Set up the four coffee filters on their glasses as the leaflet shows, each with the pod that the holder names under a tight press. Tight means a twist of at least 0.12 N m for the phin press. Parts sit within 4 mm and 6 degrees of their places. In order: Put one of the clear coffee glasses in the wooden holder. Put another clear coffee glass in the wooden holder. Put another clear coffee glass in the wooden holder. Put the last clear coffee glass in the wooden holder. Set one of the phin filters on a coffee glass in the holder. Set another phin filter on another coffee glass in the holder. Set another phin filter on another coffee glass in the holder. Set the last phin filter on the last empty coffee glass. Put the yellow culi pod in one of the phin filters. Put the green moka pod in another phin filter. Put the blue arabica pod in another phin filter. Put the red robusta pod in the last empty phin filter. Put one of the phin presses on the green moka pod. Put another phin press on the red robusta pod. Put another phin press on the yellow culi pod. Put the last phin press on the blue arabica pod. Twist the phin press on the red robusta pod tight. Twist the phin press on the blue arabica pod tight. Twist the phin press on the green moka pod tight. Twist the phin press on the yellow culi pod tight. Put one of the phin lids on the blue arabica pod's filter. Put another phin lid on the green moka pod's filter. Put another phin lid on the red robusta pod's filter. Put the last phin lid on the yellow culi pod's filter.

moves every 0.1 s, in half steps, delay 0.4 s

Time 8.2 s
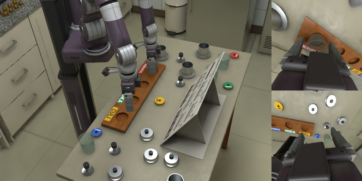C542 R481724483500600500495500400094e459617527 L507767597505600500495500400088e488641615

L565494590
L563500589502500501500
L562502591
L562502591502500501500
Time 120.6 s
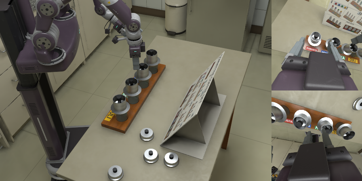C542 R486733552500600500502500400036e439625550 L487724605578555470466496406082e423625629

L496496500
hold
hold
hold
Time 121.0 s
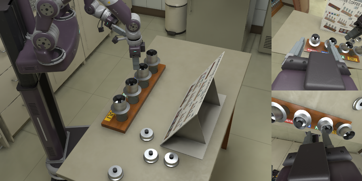C542 R486733552500600500502500400036e439625550 L481718608584545468464500407082e420624631

R497498501500466500500 L516514494
R497498501500432500500 L538530486
R500500500500418500500 L561546478
R500500500500416500500 L576558473499502502500
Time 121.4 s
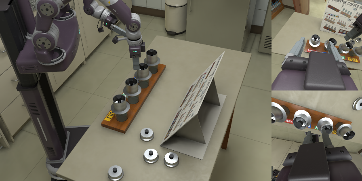C542 R486733552500600500502500400036e439625550 L480718608584544468464500407082e420625630

R500498500500416500500 L581564471
R497498501500416500500 L579562472
R496498500500416500500 L562552476
R496498500500416500500 L544536483
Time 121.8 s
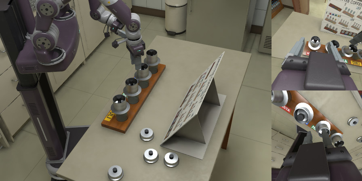C542 R487733552500600500555500416036e439625550 L493728603584544468464500407082e431634626

R497496501500416500500 L523518492
R497496501500418500500
R497498501500418500500
R497498501500416500500
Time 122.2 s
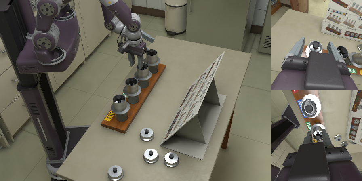C542 R487733552500600500594500465036e439625550 L507739598584544467464500407082e441646623

R497498501500416500500
R497498501500418500500
R497498501500416500500
R497498501500414500500
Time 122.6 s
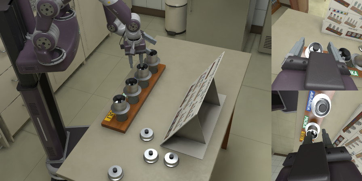C542 R486732552500600500597500526036e439625550 L508740597584544467464500407082e442647623

R499498502500408500500
R499498502500408500500
R497498501500440500500
R497498501501478498500
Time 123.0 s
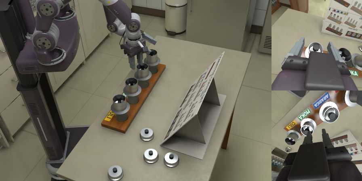C542 R486732552500600500563500578036e439625550 L508740597583544467464500407082e442647623

hold
R498498499500500500500
hold
hold
